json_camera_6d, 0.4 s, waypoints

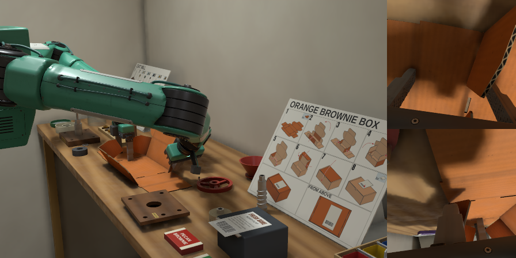R -56 119 1502, -30 54 79, -87 18 -45, 0. L -255 92 1728, 3 97 25, 48 20 -85, 100. Base. Camera 521, -3 -97 -24
{"right": {"position": [-0.056, 0.119, 1.502], "rotation": [0.389, 0.822, -0.415, -0.872, 0.184, -0.453], "gripper": 0.000}, "left": {"position": [-0.255, 0.092, 1.728], "rotation": [0.875, -0.150, 0.461, 0.483, 0.203, -0.852], "gripper": 0.100}, "base": [0.000, 0.000, 0.000]}

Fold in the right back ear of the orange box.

{"right": {"position": [-0.097, 0.101, 1.518], "rotation": [0.510, 0.718, -0.473, -0.848, 0.330, -0.414], "gripper": 0.000}, "left": {"position": [-0.255, 0.101, 1.731], "rotation": [0.873, -0.149, 0.465, 0.487, 0.208, -0.848], "gripper": 0.100}, "base": [0.000, 0.000, 0.000]}
